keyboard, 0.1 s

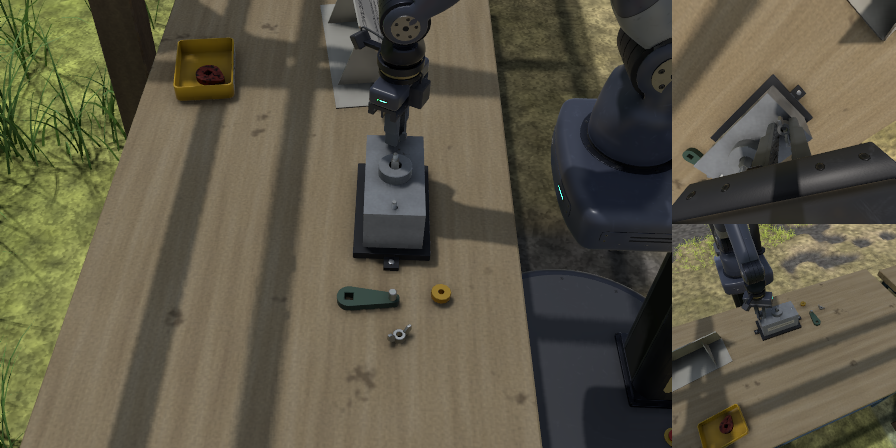R 86 848 943, -1 100 1, 50 0 87, 17. Base. Camera 958, -1 75 66, 100 1 0

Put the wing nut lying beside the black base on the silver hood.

> e13 x17
